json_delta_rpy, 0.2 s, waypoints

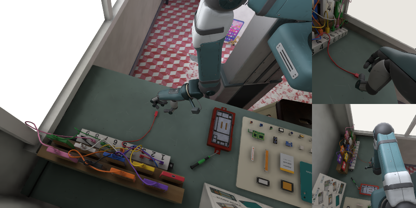R 12 -413 851, 22 -24 -95, -50 -86 10, 10, tips 17 30 107, 18 65 108, 6 44 74. Base. Camera 343 -538 1599, -43 13 -89, 14 99 7

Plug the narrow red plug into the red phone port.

{"arm": {"position": {"x": -21.0, "y": 1.3, "z": -18.3}, "rotation": {"roll": 2.9, "pitch": 3.6, "yaw": 1.3}, "thumb": {"thumb_x": -0.1, "thumb_y": -0.2, "thumb_z": 0.0}, "index": {"index_x": 0.0, "index_y": 0.0, "index_z": -0.1}, "middle": {"middle_x": 0.0, "middle_y": -0.2, "middle_z": 0.2}}}
